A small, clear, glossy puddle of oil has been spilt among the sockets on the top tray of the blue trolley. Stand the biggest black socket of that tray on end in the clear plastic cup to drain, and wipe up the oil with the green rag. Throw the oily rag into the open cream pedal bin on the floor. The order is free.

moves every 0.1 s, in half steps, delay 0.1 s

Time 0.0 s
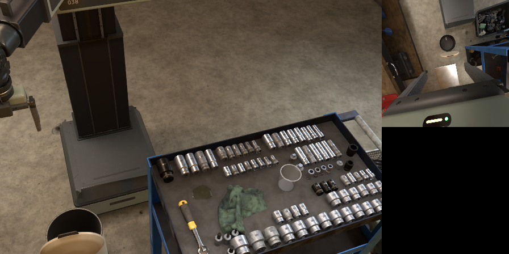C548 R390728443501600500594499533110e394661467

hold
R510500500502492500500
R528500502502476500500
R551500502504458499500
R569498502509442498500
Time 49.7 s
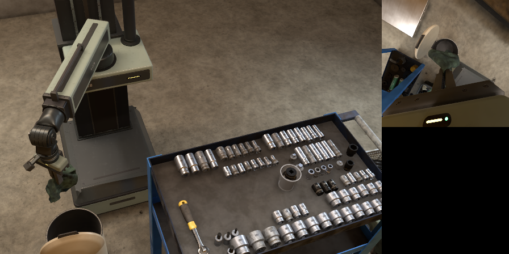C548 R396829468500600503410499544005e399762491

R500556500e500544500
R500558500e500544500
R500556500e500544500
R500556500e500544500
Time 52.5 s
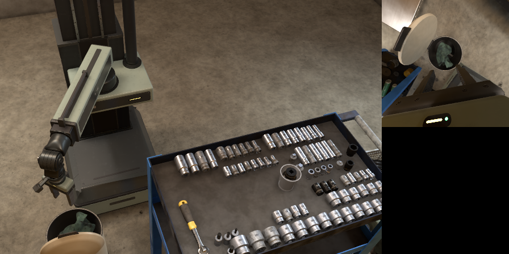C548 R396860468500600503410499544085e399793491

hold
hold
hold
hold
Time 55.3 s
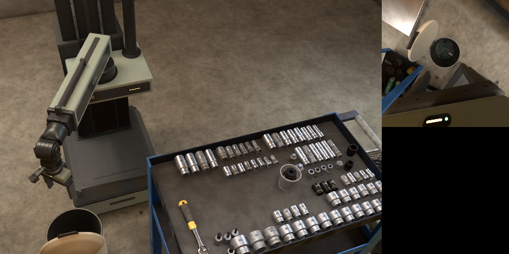C548 R396845468500600503410499544090e399777491

done
